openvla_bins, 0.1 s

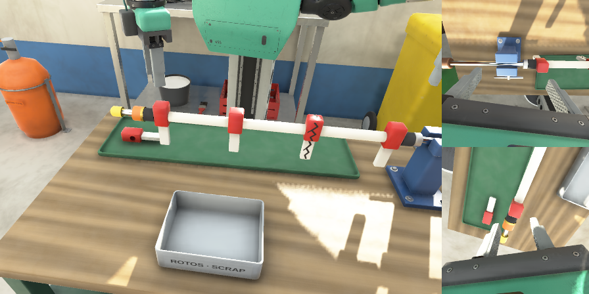R -125 -140 545, -3 79 62, 41 57 -71, 50. L 414 -104 460, -3 78 62, -96 -20 21, 110. Camera 454, 3 -79 -62

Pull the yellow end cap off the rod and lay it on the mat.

119 131 132 128 138 136 116 128 128 128 128 128 128 255
